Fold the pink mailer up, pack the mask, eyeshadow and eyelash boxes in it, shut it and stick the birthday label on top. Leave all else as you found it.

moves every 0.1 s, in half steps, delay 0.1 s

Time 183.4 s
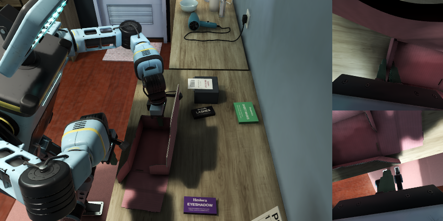C544 R445711399511599505486507401000e439627326 L486717456507600499486500401009e454650527

R502520499
hold
hold
R505522487500500496500e497506495
R513540472498502492500 Le500494500
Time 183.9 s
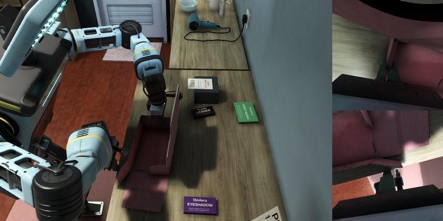C544 R445716399512599505486507401000e439628326 L486717456507600499486500401009e454650527

R531530462499502494500 L500500500
R549512462504500498500
R559502475509500500500
R565494492512500503500
R564494515513498509500
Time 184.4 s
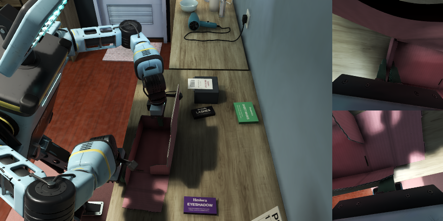C544 R455722390516598508485510402000e435631319 L486717456507600499486500401009e454649527

R558492531514496516500
R546490547509496520500
R531490558505498520500
R510492566503498516500
R491498566502498510500e530502555
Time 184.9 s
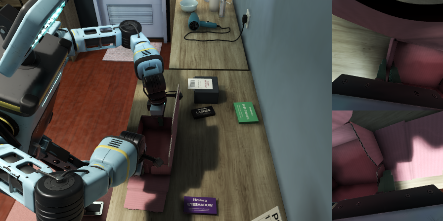C544 R469720400501599517485517403000e440633326 L486717456507600499486500401009e454649527

R473502561503498505500
R463504550
R473502528500500500500
R494498505
R518486481502500499500
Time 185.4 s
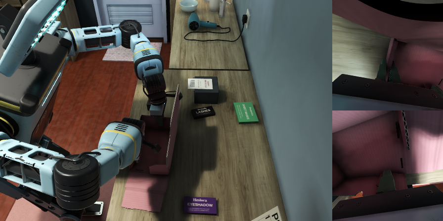C544 R463720414495598518485517403000e446633336 L486717456507600499485500401009e454649527

R533474461505502496500
R529478449511502491500
R519490445517502485510
R509494434525502488500
R502492424528500494518e426520402
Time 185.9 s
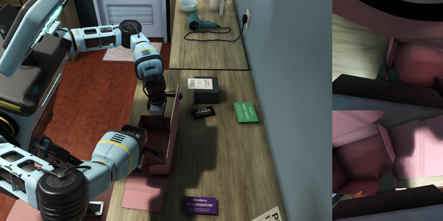C544 R469716402504596528486528405000e435634318 L486717456507600499486500401009e454649527

R501488420529500496500e419522410
R504488423528502494540e413526417
R512488426524504489540e419526434
R519490432518508483540e425520447
R525488435515512480540e432514458
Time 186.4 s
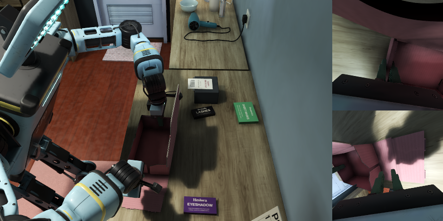C544 R470713383510586549487550415027e417639301 L486717456507600499486500401009e454650527

R528490436514514478540
R532488437513516476540
R528492441512514479529
R518492463508508488500
hold
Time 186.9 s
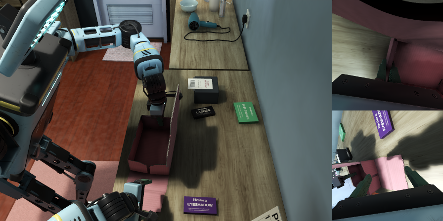C544 R478710364535574557489564424100e399644291 L486717456507600499486500401009e454649527

hold
hold
hold
hold
R501510502 L501500502496500500500
R500518504 L502500504491500500500
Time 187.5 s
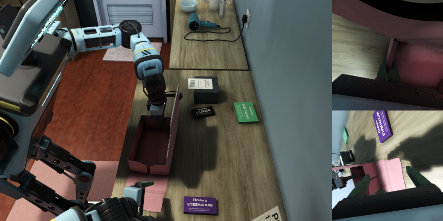C544 R478710364535574558489564424100e399644291 L486717456507600499486500401009e454649527

R501522506 L502500504489500501500
R502518508500502500500 L501500502489500501500
R503512521
R505504535
R507500543e533490514 L500500500
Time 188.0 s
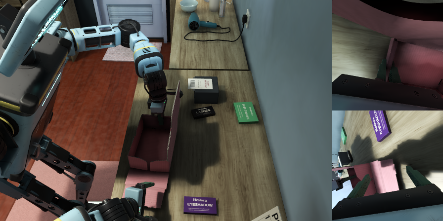C544 R479714368536574557488564424100e403645293 L486717457506599492486493401009e452651531

R506498541500500500480
R504486529 L499500498504500498500
R501476513499500498460 L499500498508500498500
R500484509497500499460 L498502492508502498500
R501502511496500502460 L498504492506502499500
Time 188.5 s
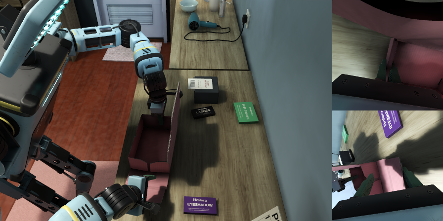C544 R480711375536574556488564424062e407642295 L486717457507600497486498401009e453650528

R502510508498498501460
R501512502498498501460
R498510496
R498508496
R500506496
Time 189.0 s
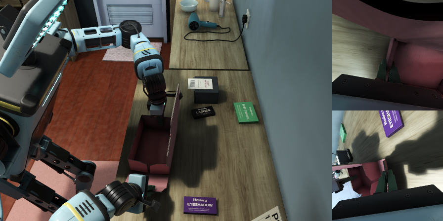C544 R480713376535576555488562422003e409643296 L486717457507600499485500401009e454650527

R500502500496500502500
R501492506486500502500 L500504500500500500500
R502480514473500504500
R502474519467500504500e545458530
R503476521465500505500e550456537
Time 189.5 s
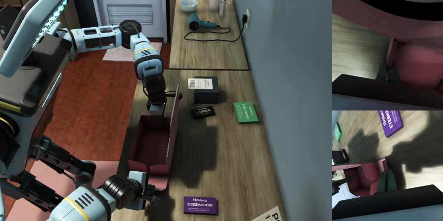C544 R480712376534582547487553416003e412640297 L486717456507600499485500401009e454650527

R503480521465500505500e552458542
R503486521467500504500e554462546
R503488521467500504500
R504486522467500504510
R505486524469498503504
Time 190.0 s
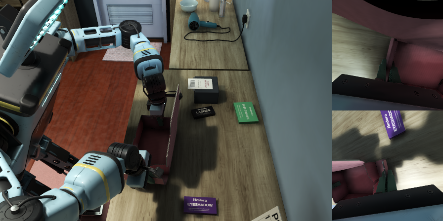C544 R481706382529595514485520403004e429627313 L486717457507600499485500401009e454650527

R504486529469498505513
R507486543471500504500
R510486559473500504537
R510490566484500503500
R511494567496500502521e531490572
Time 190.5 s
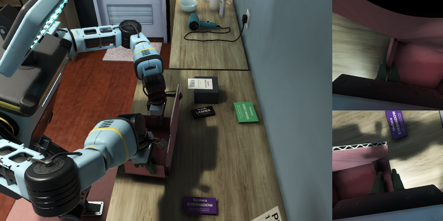C544 R483702393526596489485493401039e442621334 L486717457507600499486500401009e454650527

R510498566506500499500e521498550
R511502567510500498500
R510516564514500498500
R510526555514500498471
R504540527 L501504497
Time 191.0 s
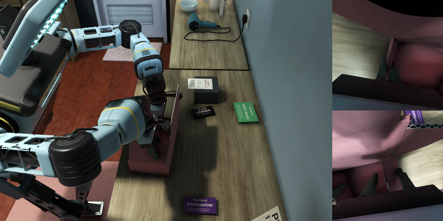C544 R485704410526596495484499401054e447624345 L486717457507600499486500401009e454650527

R500554496498500501460
R497570479489500501460
R497588475486500502460
R499578483488498499466
R500558487488500492500e508522523
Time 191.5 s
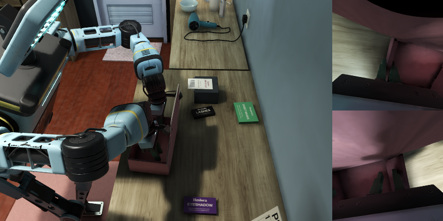C544 R485717409526596486485490402011e450631351 L486717457507600499485500401009e454650527

R496534478491498486500e502506504
R495514465496498482500e495496480
R494506454496498482500e493490475
R496504453495500485500
R498502457494500487500
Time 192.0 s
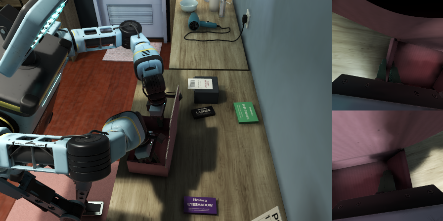C544 R484722405538591483486488402000e450630350 L486717455507600498485499401009e454650526

R498502463495500489500
R499502470494502492500
hold
hold
hold
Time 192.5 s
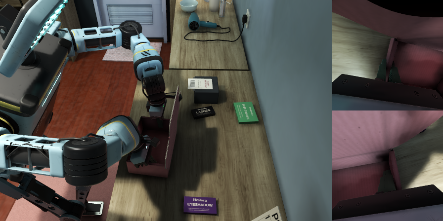C544 R483722400546587482486488402000e449629347 L486717454507600498484499401009e454650526

R501502484490500493500
R501498484485500487500
R501496484484500483500
R501498484484498483500
R501508484485498483500
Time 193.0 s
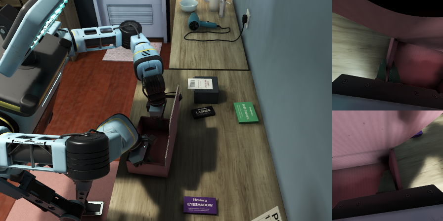C544 R483721400554581477486481403000e450629352 L486717454507600497484498401009e454650526

R500516487491498480500
R501518488493500481500
R500524487494500483500
R499526487
hold
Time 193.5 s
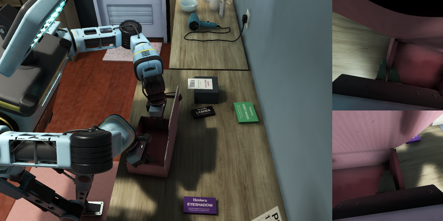C544 R484721401563574475487478403000e451630355 L486717454507600498484499401009e454650526

R496526486497502488500
hold
hold
R498526490
R497528493
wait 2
R497514495503506503500
R497500499510508513500
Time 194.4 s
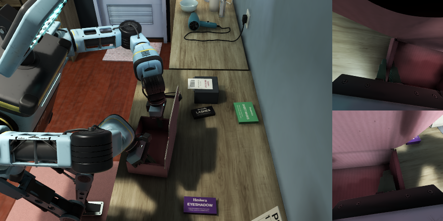C544 R484721401562574475488478403000e451630355 L486717455507600498484499401009e454650526

R503486501513508514500
R503476503516506515500
R500464504515506519500
R496452506516504526500
R494446507517502527500
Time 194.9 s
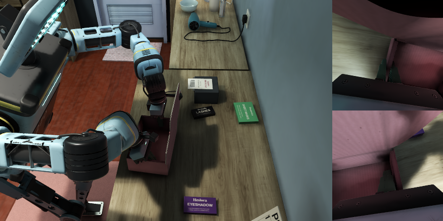C544 R483716403545588483485488402000e448625346 L486717456507600497485498401009e453650528

R493448508518502529500
R490452507516502530500
R484456503516502530500e485484472
R470466487512500532500
R461476474507500530500
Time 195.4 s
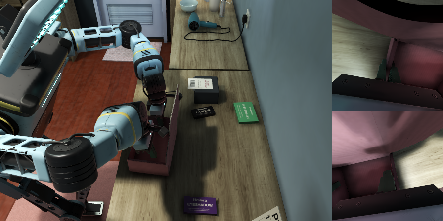C544 R480703404519598497485500401000e443621337 L486717456507600499485500401009e454650527

R472488478502500519500
R490498493502500508500
hold
hold
R507496464500500500520 L499504503500500500517
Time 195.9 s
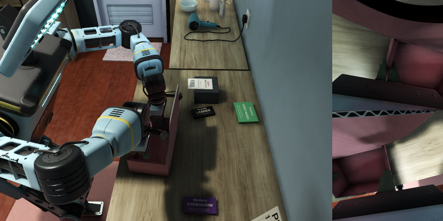C544 R475701400507600499485501401000e442621333 L486717456507600499485500401009e454650527

R513492428500500500540 L499496503
R515490414 L500460500
R517490417500500500540e465500448 L501418502500498500505
R517490417497500499527e461494450 L501414513500494500500
R515490418497500499533 L501434522501488502513
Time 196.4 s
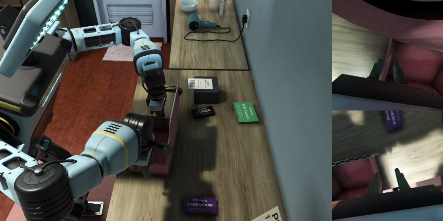C544 R478698383507600500485501401048e434622321 L486708456508600499486500401031e454646528

R517490417500500500500 L503460531500476504500
R515490423 L504478538499468503513
R510494454 L505488544499466503500
R504498485 L506490546499464503513
L508492545500464504500
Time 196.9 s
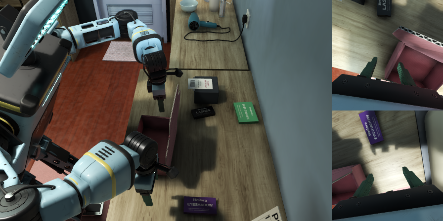C544 R482696364507600500485501401081e425623310 L487697465506600500509499400057e450641535

L508494542500464504510
L513494538499464503500
L517496536499464503500e490494516
L524498537499466503500e493492510
L532498536499466503500
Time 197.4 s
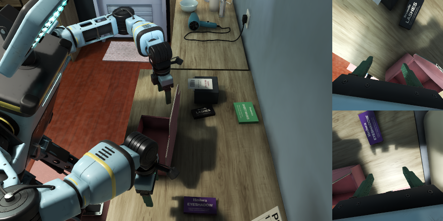C544 R482696364507600499485500401081e425623310 L491695478502600500545499411080e447639541

L537500532499464503500
L536502525499466503500
L523502516499480503500
L509500505500494500500
hold
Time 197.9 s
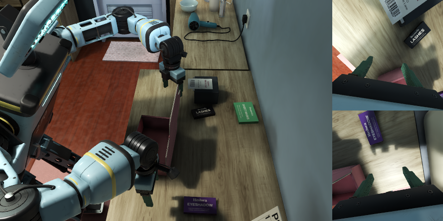C544 R482696364507600499485500401081e425623310 L499695484500600500566500425080e447640541

hold
B501501500
B508503498
B521506494
B535510489
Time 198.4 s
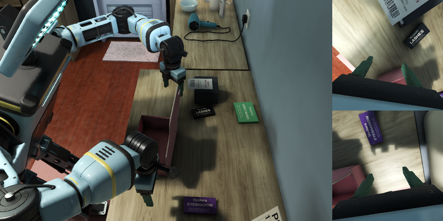C544 R483696364507600499484500401081e428623311 L500695484501600500566500425080e452640541

B546514486
B554516484
B555516484
R500500500 B552515485
B544514487
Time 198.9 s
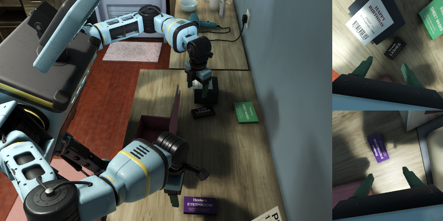C544 R508696363507600499479500402081e450623313 L531696482500600500562500421080e486640542

B533510490
B520506494
hold
hold
hold
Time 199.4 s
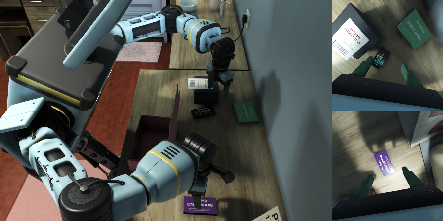C544 R519696362506600499476500403081e457623314 L546696481500600500560500420080e498640541

hold
hold
hold
hold
hold
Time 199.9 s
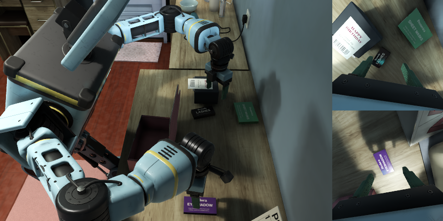C544 R518696362507600499476500403081e457623314 L545695481500600500560500420080e498640541

hold
R508518507500490504503 L517504499499486498503
R513534514502480508504 L532508498497474495506
R515542517500476509500 L539512498497468493500
R515536517500476509500 L537510498497468493503
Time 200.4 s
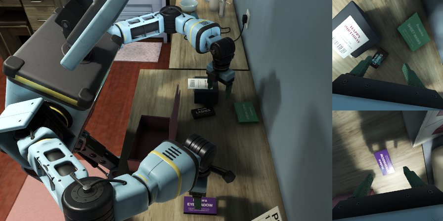C544 R519700364504600499484500401085e460625316 L548696480502600499567498426086e499640540

R508522512 L536508497495468494500
R502506504500496500500 L536508497495470494503
L536510497497470495500
L538510496497468493503
L538510496497468493500
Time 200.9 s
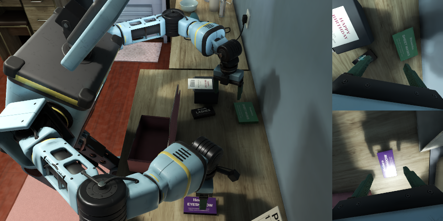C544 R521705366500600499495499400085e464628319 L558699480508600498586492449092e500642536

L537510498497468493503
L537510498497468493500
L537508498497470493504
L538508496497470493500
L538510496497468495503
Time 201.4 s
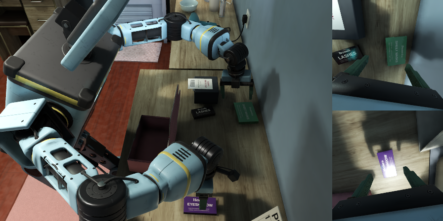C544 R521705366500600499495500400085e464628319 L568702479516599498596484477102e503644531

L536510497497468495500
L534508498497472493500
L522506499497482495500
hold
hold
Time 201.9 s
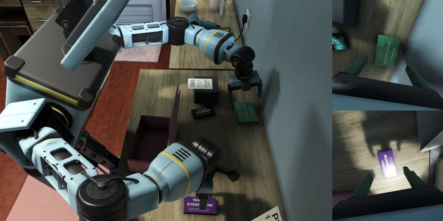C544 R521705366500600500495500400085e464628319 L577704478521598501598479504105e505646524

hold
hold
hold
R499500498
hold
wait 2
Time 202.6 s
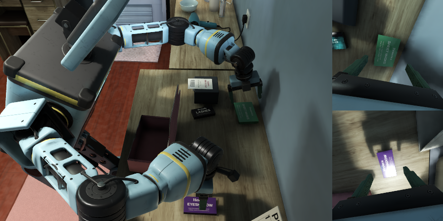C544 R521705366500600500495500400085e464628318 L577704478521598500598479503105e505646525

R497540499 L507538501500500509497
R496576500500502500500 L512574501499498518500
R497580499e511530506 L510580498499498518500
R499560498500502500500 L508562498499498512500
R497546499 L503548501500500509500
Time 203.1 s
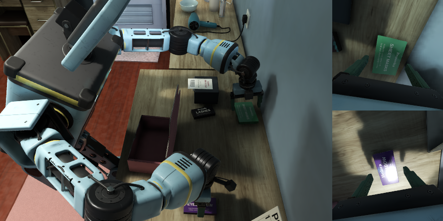C544 R520720365500600499493499400085e466634319 L579719478509600500599491505102e507653513

R498538501502500499496 L498538501501500506497
R500524500 L495524498501500506500
R500508500500500500490 L491510500499500507500
L488502499499500507500
L489500501502500508500
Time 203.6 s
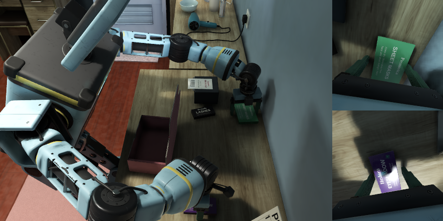C544 R520725366500600500493500400075e467637320 L578724478503600500600497505099e507656508

hold
L497500499499500503497
hold
R500500500500500500472 L500500500500500500477
L500500500
